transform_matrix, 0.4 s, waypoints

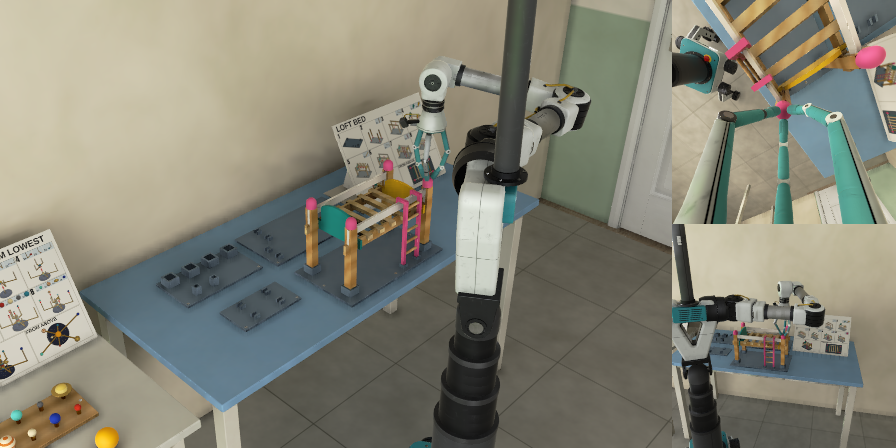R 199 -529 249, 0 0 -100, -6 -100 0, 13, tips 0 -13 201, 12 5 203, -12 6 203. Base. Camera -35 1464 1296, 21 -83 -52, -97 -25 0
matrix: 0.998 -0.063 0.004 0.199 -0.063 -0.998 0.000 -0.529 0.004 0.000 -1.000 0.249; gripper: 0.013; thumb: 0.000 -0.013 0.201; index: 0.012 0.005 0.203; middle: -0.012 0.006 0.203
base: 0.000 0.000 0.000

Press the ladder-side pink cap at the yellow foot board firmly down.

matrix: 0.998 -0.064 0.002 0.199 -0.064 -0.998 0.001 -0.530 0.002 -0.002 -1.000 0.260; gripper: 0.012; thumb: 0.000 -0.009 0.198; index: 0.011 0.007 0.199; middle: -0.010 0.007 0.199
